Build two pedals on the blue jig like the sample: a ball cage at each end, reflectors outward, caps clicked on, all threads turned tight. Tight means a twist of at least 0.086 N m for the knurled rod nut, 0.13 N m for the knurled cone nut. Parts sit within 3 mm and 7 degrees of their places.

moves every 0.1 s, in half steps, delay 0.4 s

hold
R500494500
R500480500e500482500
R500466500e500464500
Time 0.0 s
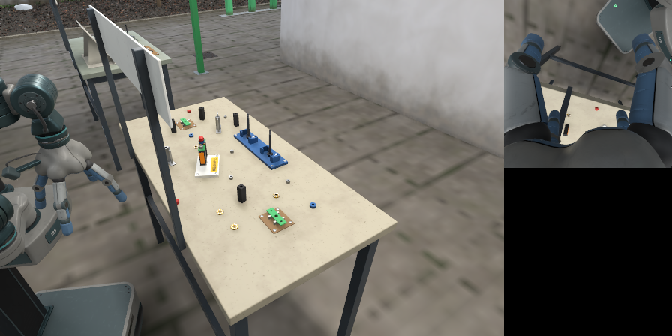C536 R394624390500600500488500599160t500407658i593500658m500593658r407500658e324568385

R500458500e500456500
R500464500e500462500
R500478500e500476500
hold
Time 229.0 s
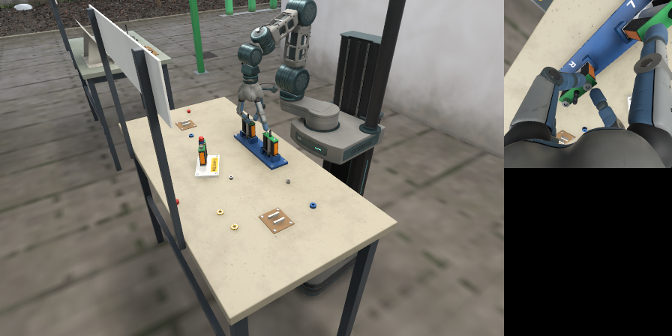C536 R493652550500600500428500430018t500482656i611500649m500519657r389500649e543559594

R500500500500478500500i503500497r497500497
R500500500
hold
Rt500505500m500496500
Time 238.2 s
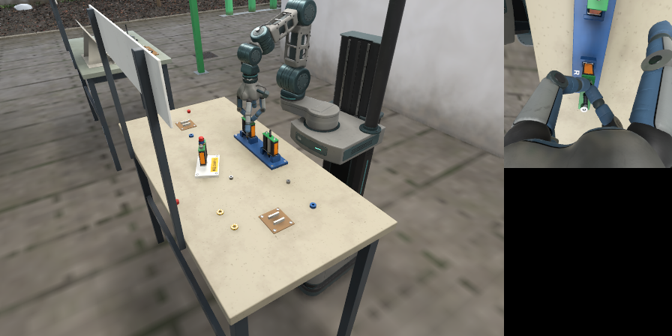C536 R492652550500600500401500513000t500491654i610500649m500507654r390500649e543559594

R500504500499528499500i494500503r503500502
R500504500499522499500r505500502
R501504499500508500500
hold
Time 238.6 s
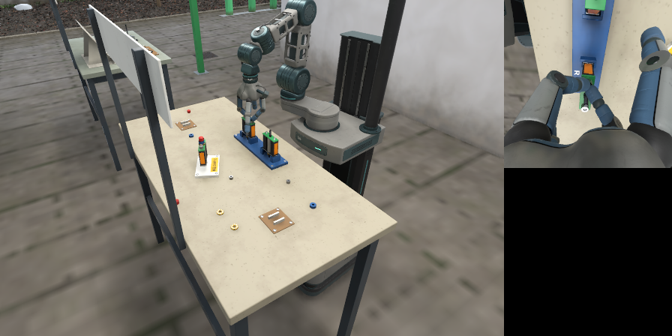C536 R492652550500600500401499515000t500491654i602500654m500507654r395500652e543559594

Rr503500501
R499504499500502500500
R499504499500516500500
R501504499500528500500
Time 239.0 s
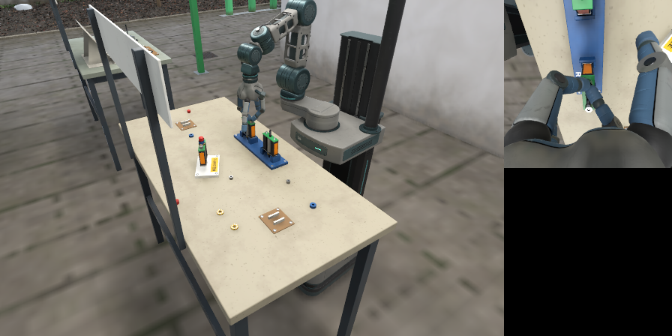C536 R492652550500600500404500528000t500491654i597500656m500507654r400500655e543559594

R501504499500520500500
hold
hold
R500500500500500500500
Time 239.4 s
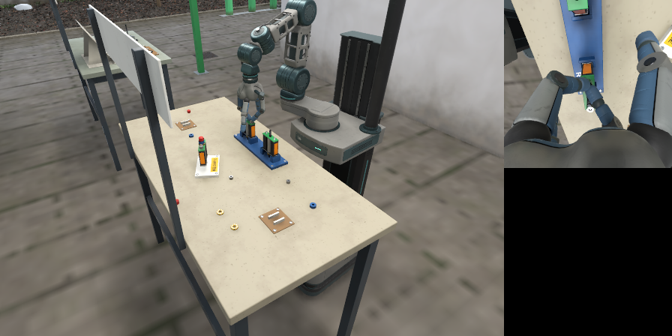C536 R492652550500600500406500535000t500491654i597500656m500507654r402500655e543559594

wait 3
R499502499t500514491
R499504499499498499500t500510494i505500497m500482488r496500498
Rt500500499i515500491m500497497r484500491
R501504499500492500500t500491503i525500484m500510503r479500487
R501504499500456500500t500488504i520500487m500513504r479500486
R501502499500418500500t500487505i514500489m500515505r486500489
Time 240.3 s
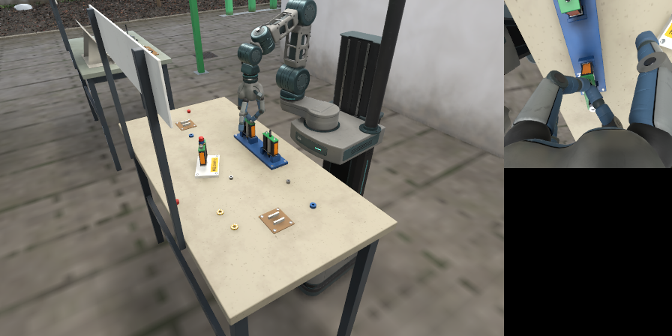C536 R492652550499600500409499541000t500491654i597500656m500507654r402500655e543559594

R499504499500400500500m500515505
R499502499500394500500t500499500
R500500500500396500500m500501500
R500500500500396500500i501500499m500497499
